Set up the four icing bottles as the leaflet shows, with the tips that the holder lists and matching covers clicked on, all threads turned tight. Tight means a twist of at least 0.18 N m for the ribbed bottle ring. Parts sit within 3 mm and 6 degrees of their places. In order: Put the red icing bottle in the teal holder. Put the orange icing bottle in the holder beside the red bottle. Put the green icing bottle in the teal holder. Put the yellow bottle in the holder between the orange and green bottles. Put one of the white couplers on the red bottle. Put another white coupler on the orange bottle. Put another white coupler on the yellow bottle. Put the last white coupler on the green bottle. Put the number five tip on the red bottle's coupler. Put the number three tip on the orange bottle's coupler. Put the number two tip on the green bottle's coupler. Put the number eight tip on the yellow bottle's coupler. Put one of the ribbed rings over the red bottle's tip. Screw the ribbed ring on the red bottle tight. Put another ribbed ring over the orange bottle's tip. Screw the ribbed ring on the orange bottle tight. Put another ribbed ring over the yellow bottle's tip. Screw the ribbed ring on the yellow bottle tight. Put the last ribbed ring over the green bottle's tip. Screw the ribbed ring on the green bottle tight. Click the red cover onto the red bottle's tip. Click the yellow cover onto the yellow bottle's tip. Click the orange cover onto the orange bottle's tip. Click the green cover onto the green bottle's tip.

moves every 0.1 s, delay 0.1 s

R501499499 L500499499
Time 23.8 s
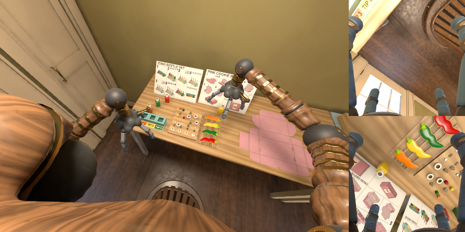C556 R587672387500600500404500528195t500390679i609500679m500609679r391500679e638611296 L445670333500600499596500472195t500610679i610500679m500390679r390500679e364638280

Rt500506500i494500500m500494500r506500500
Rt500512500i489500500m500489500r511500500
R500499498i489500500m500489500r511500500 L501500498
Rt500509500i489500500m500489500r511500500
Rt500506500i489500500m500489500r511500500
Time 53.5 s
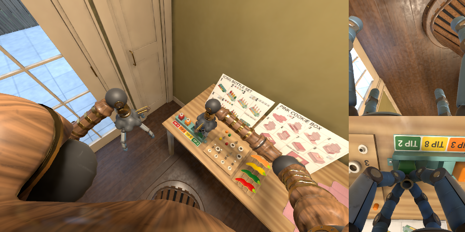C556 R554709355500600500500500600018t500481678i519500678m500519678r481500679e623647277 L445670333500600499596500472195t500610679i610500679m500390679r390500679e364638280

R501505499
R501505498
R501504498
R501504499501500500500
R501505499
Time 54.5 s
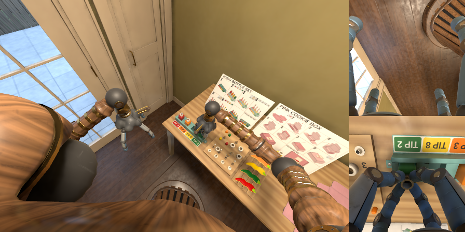C556 R554713355500600500500500600018t500482678i519501678m500519678r482501678e622648276 L445670334500600499596500472195t500610679i610500679m500390679r390500679e365638280

hold
Ri480501488
Rt500509495i487501493m500487493r513501493
Rt500501499i498500499m500498499r502500499
Rt500499500i501500500m500501500r499500500
Rt500498500i501500500m500501500r499500500
R500500499500501500500t500498500i502500500m500502500r498500500
Rt500498500i502500500m500502500r498500500
R501498499t500492500i508500500m500507500r492500500
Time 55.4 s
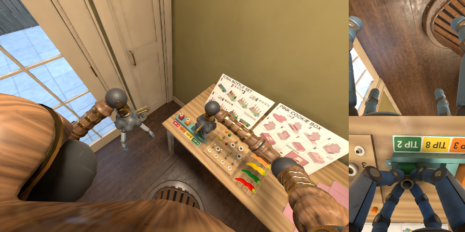C556 R554713355500600500501500600022t500479678i521501679m500521679r479500679e622648276 L445670333500600499596500472195t500610679i610500679m500390679r390500679e365638280

R501494499500499500500i507499500
R502488498
R506481497
R514479494
R525483491
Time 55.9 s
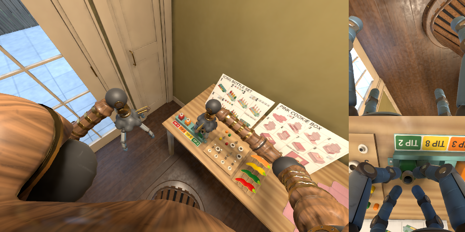C556 R555708354500600500500500600037t500471678i529500679m500528679r472500679e623647276 L445670333500600499596500472195t500610679i610500679m500390679r390500679e365638280

R536490488e522494481
R544496486e525494475
R549499485e524495471
R550500484499501500500e522495469
R549500484499502500500e521494470
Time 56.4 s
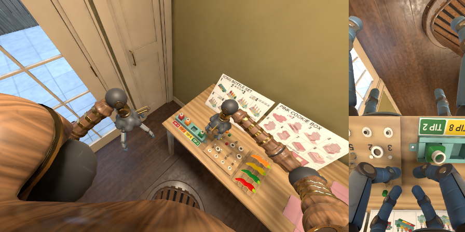C556 R575703349500600501500499600037t500471678i529500679m500528679r471500679e635644264 L445670333500600499596500472195t500610679i610500679m500390679r390500679e364638280

R549500485e520493471
R549500484e518492471
R549500484500501500500e516491471
R549500484e515490473
R549500485500501499500e514490475
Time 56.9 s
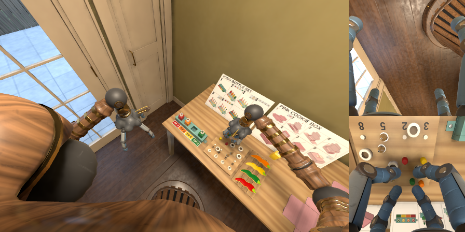C556 R602703340499600500502500600037t500471678i529500679m500528679r471500679e646641245 L445670334500600499596500472195t500610679i610500679m500390679r390500679e364638280

R549500485500502499500e512490476
R549500484e511490477
R549500484499501500500e511489478
R548500485500501500500e510489480
R549499485500501499500
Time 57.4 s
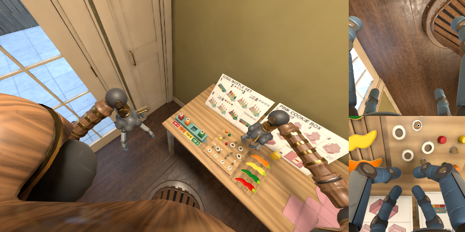C556 R630704332500600500504500600037t500471678i529500679m500528679r471500679e653635231 L445670334500600499596500472195t500610679i610500679m500390679r390500679e364638280

R548499485500501499500
R548500484500501500500
R549500484500502500500
R548499485e508488489
R546499485e508486491
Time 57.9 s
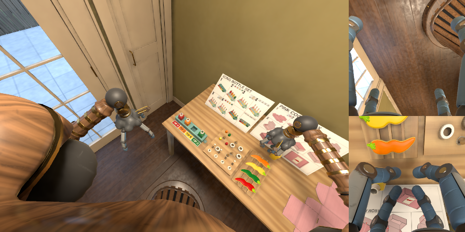C556 R658704325499600500507500600037t500471678i529500679m500528679r471500679e657630220 L445670334500600499596500472195t500610679i610500679m500390679r390500679e364638280

R542501486e506490494
R534506489e503495497
R524508492
R512508496
R503507498
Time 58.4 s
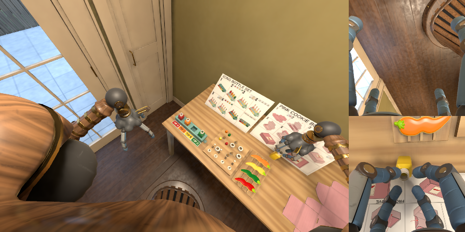C556 R679706319499600500507500600037t500471678i529500679m500528679r471500679e659625216 L445670334500600499596500472195t500610679i610500679m500390679r390500679e364638281

R499503499
hold
hold
hold
hold
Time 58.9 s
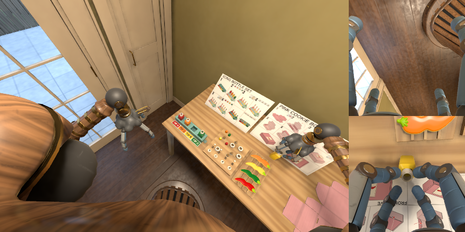C556 R680709318500600500507500600037t500471678i529500679m500528679r471500679e659626216 L445670334500600499596500472195t500610679i610500679m500390679r390500679e364638281

R498499500
hold
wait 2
R499501499
R499504499
R499509499
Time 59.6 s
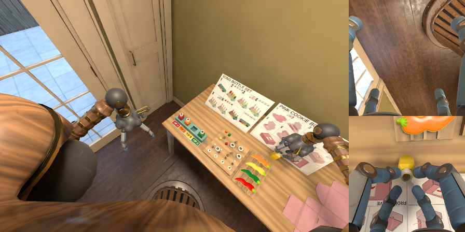C556 R680709318500600500507500600037t500471678i529500679m500528679r471500679e659626216 L445670334500600499596500472195t500610679i610500679m500390679r390500679e364638281

R498512499
R498510499
R499506499
R499502499
hold
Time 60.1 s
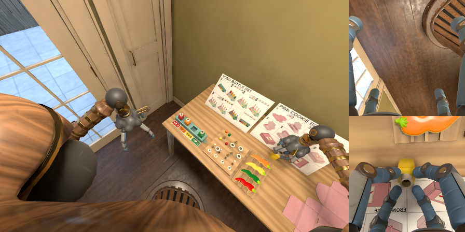C556 R679714318500600500507500600037t500471678i529500679m500528679r471500679e657629217 L445670334500600499596500472195t500610679i610500679m500390679r390500679e364638281

hold
R500499499t500502501i497500500m500497500r503500500
Rt500504501i495500500m500495500r505500500
R500499499500501500500t500505500i495500500m500495500r505500500
Rt500506500i495500500m500494500r506500500
R499499499t500506500i495500500m500494500r506500500
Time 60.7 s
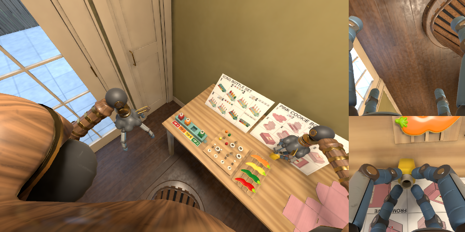C556 R679714318500600500508500600030t500475679i525500679m500525679r475500679e657629217 L445670334500600499596500472195t500610679i610500679m500390679r390500679e364638281

Rt500505500i495500500m500494500r506500500
Rt500506500i494500500m500494500r506500500
R499499499500501499500t500502499i499500499m500498499r502500499
Rt500507496i491500495m500490494r510500494
R499499499500500500500t500512492i483500489m500482488r518499489
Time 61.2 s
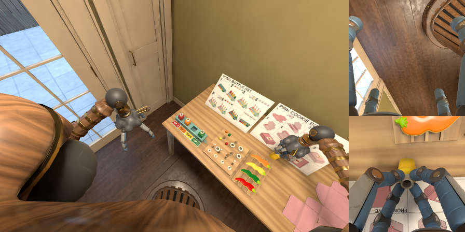C556 R680714318500600500509500600020t500480680i521500680m500520681r480501680e657629217 L445670334500600499596500472195t500610679i610500679m500390679r390500679e364638281

R498494500t500516490i477500486m500476485r523499486
R496489501500499500500i478500487
R487484503t500515492i479500488m500478487e504494502
R477481507r521500487e503495504
R465482512e500500508
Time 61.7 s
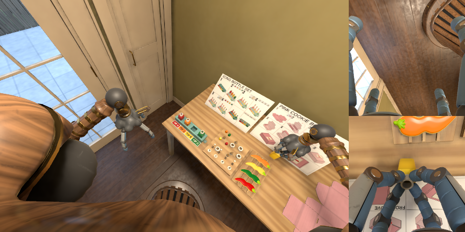C556 R677711319500600500508500600018t500481678i520500678m500519679r482500679e658628217 L445670334500600499596500472195t500610679i610500679m500390679r390500679e364638281

R456484516e498504512
R451486517500499500500e498506516
R450487517e497506519
R451487517e496506521
R451486517500499501500e496505524
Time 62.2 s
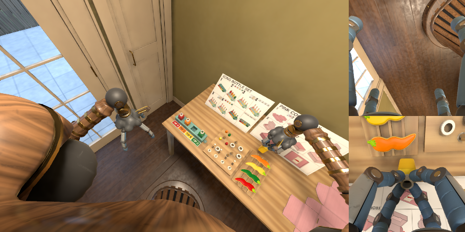C556 R653702327501600500507500600018t500481679i520500678m500519679r482500678e657630223 L445670334500600499596500472195t500610679i610500679m500390679r390500679e364638281

R451487517e496505526
R451487517e494506528
R451487517e493505530
R451487517500499500500e492504532
R451487517e491504534
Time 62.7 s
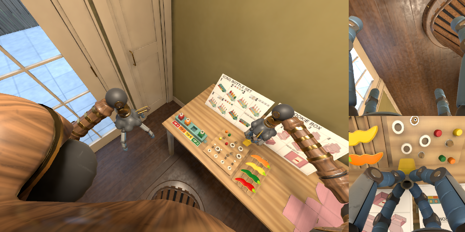C556 R626695337500600500506500600018t500481679i520500678m500519679r482500678e654633237 L445670334500600499596500472195t500610679i610500679m500390679r390500679e364638280

R451487517e489504535
R451487517500499501500e494494539
R451487517e498485542
R452487517e492490541
R452488517501499500500e490487543
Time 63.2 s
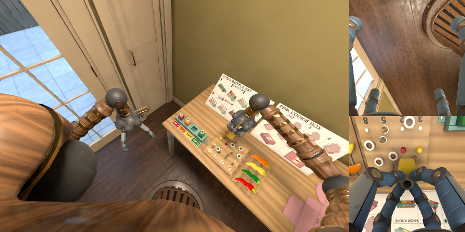C556 R599688347501600499505501600018t500481679i520500678m500519679r482500678e650631258 L445670333500600499596500472195t500610679i610500679m500390679r390500679e364638280

R451491517e490483544
R451493517e482490543
R451496517500499501500e475498539
R450498517e472501537
R451499517e470501536
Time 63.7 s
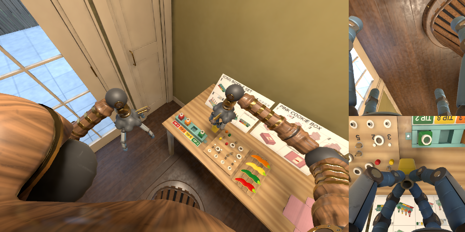C556 R571684357501600499503501600018t500481679i520500678m500519679r482500678e641625281 L445670333500600499596500472195t500610679i610500679m500390679r390500679e364638280

R452499516e469500534
R457500515501499500500e470499529
R464504512e474500522
R474513508e480505513
R484523505e485509505
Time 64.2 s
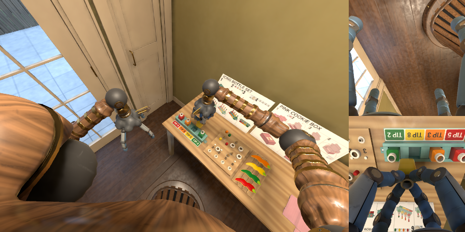C556 R546686366501600499502501600018t500481679i520500678m500519679r482500678e624625299 L445670333500600499596500472195t500610679i610500679m500390679r390500679e365638280

R492530502501500501500e490511498
R498530500e494512495
R501522499e497509495
R501513499
R501505498
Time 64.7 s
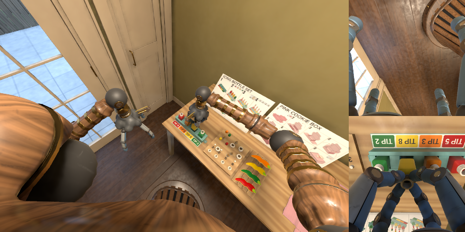C556 R541700368501600500502500600018t500481679i520500678m500519679r482500678e619630299 L445670333500600499596500472195t500610679i610500679m500390679r390500679e365638280

R501501498
hold
hold
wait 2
R502499498
hold
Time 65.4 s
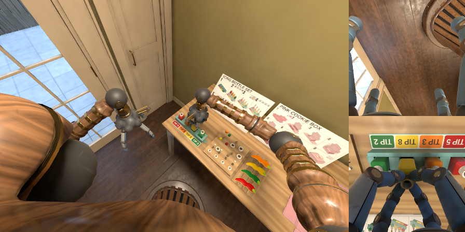C556 R541702368501600500502500600018t500481679i520500678m500519679r482500678e619631298 L445670333500600499596500472195t500610679i610500679m500390679r390500679e365638280

hold
hold
R501500499
R501502499
R501503499
R501504499
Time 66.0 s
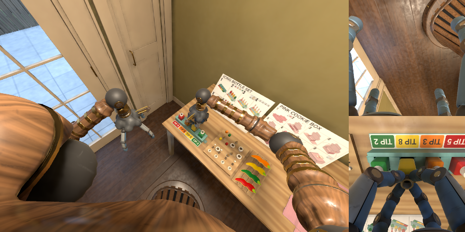C556 R541703368501600500502500600018t500481679i520500678m500519679r482500678e619632298 L445670333500600499596500472195t500610679i610500679m500390679r390500679e365638280

R501504499
R501504499
R500504498
R500505498
R501505499
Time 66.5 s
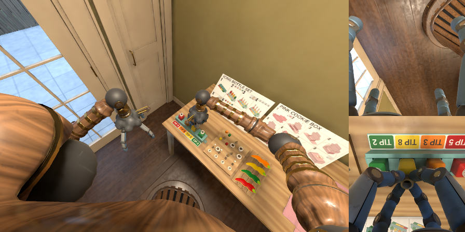C556 R541706368501600500502500600018t500481679i520500678m500519679r482500678e618633297 L445670333500600499596500472195t500610679i610500679m500390679r390500679e365638280

R501504499
R501504499
R501504499
R501504498
R501505498
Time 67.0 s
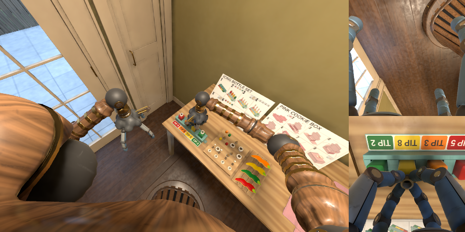C556 R541709368500600500502500600018t500481679i520500678m500519679r482500678e617634297 L445670333500600499596500472195t500610679i610500679m500390679r390500679e365638280

R501505499
R500504499
R500504499
R501504498
R501504498e500499502
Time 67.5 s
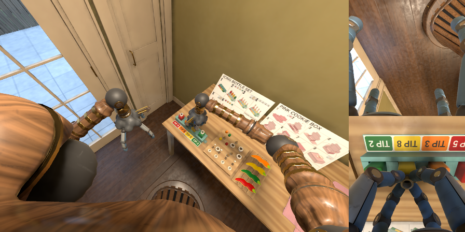C556 R541712368501600500502500600018t500481679i520500678m500519679r482500678e617635296 L445670333500600499596500472195t500610679i610500679m500390679r390500679e365638280

R501505499
R501503499
R501499499
hold
hold
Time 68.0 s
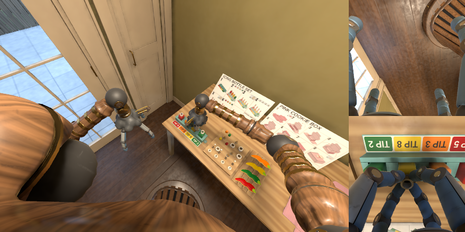C556 R541712368500600500502500600018t500481679i520500678m500519678r482500678e617635296 L445670333500600499596500472195t500610679i610500679m500390679r390500679e365638280

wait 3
Rt500508496i489500495m500489494r511500495
Rt500499500i499500500m500499500r501500500
Ri501500500m500501500r499500500
R500500499500501500500t500499500i502500500m500502500r499500500
Rt500499499i502500499m500502499r498500499
R501499499t500498499i503500499m500503499r498500499
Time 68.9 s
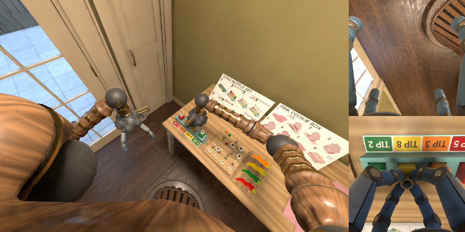C556 R541712368501600500503500600022t500479679i522500679m500521679r480500679e617635296 L445670333500600499596500472195t500610679i610500679m500390679r390500679e365638280

R501495498t500494500i505500500m500506500r493500500
R501490498501499500500t500495500r494500500
R502483495i502500501m500503501
R505478491500500500500
R511481481499501500500
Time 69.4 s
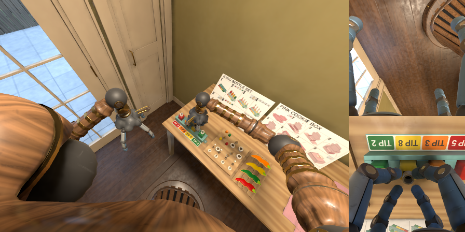C556 R542707366501600501502499600033t500473679i526500679m500526679r474500678e618634296 L445670333500600499596500472195t500610679i610500679m500390679r390500679e365638280

R517487472499503500500
R523494463500506500500e524507471
R526498458500509500500e525509463
R526502456499511500500e522512459
R526505456499511500500e520513457
